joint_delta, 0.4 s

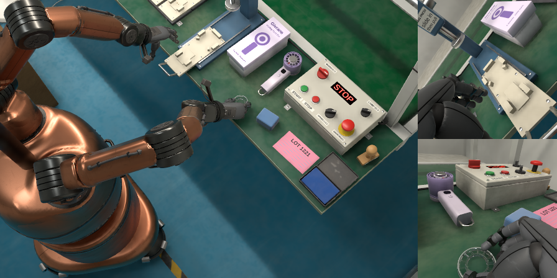R joints 26 54 20 108 25 -48 8, 606 -222 17, 56 36 -74, 56 -83 2, 21, tips 13 15 104, 13 61 105, 5 37 56, -8 35 50. L joints -52 47 -45 113 33 0 -14, 518 45 110, 0 0 -100, -100 0 0, 81, tips 13 10 103, 18 -89 104, 3 -89 105, -11 -90 102. Torso joints 54. Camera 112 -803 1513, 21 34 -92, 77 -64 -6

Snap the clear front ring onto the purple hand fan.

R499496500503503500499497t500502500i500498500m500499501r500500500
